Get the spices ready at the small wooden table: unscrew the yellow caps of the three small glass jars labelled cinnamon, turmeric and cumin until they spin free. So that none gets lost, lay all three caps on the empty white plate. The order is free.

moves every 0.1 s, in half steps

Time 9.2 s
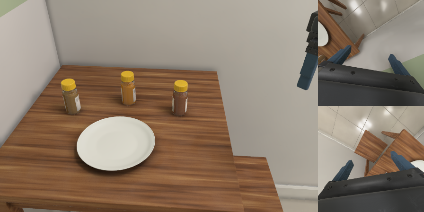C536 R583572377500600500426500433110e704535344 L415559301500600500426500433110e412519175

R500496498500500500460 L501498496
R496498499500514500500 L506500501
R489500502500536500500 L513506507
R482502509500566500500 L527514516501496496500
R475506515500592500500 L542522523500490488500
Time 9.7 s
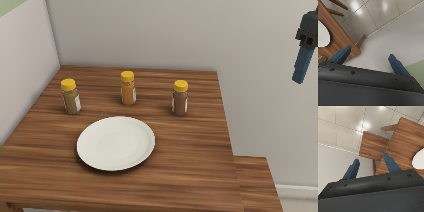C536 R581572379500600500411500455070e702535345 L418561303501600500427501432110e412520177

R466508520500604500500e459484522 L557530532498482477500
R456510524500612500500e450480527 L571538541498474467500e508538555
R450512527502610500500e441482529 L578542546499470465500e508544555
R445516532502610500500e435484532 L584544549499468463500e508554553
R440516535502610500500e428484533 L588542550500468461500e508560551
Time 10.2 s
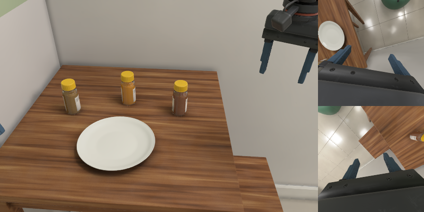C536 R568577387500600500419500559070e691531351 L439572316531595502450519415110e413530187

R438516537500612500500e424486532 L588542550500468461500e508562544
R436518536500612500500e422488531 L588542548500468461500e510564543
R436518536502612500500e421488529 L591542547500468461500e511568539
R438516537502610500500e419490527 L589540544500468461500e511572535
R438516537502610500500e420494525 L589540542500468461500e507574528
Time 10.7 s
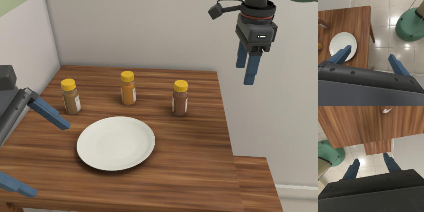C536 R551583398500600499509501600070e673527357 L463584330559579514485528405110e414545195

R438518537502612500500e416492522 L590538540500468461500e512576523
R438518537502612500500e414494522 L592538541499468463500e510578522
R438516537502610500500e413498519 L592538539499468463500e514580521
R438518537502612500500e409500517 L593536537502468462500e516580520
R438518537502610500500e409500515 L589536534502468462500e515582515
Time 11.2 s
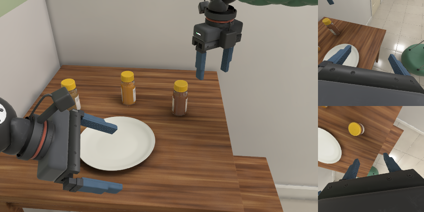C536 R534589409500600500590500543070e654525361 L487595341576556534523526406110e416562198

R438516537502612500500e405502514 L593538533500468461500e519586516
R442514533502608500500e410504511 L588534530499468463500e522584514
R447514530502612500500e415504508 L590534528500468461500e524588513
R456510524502612500500e424506505 L579530524500468461500
R466506520502610500500e432504503 L566522519499468463500
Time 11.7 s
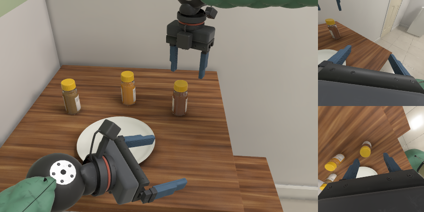C536 R520593417500600500584500446070e636524363 L509605349578529555555510417110e421582201

R475504515500594500500 L546514513500470467500
R480502510500574500500 L535510509501476474500
R487500504502546500500 L522504504501486484500
R494498499502520500500
hold
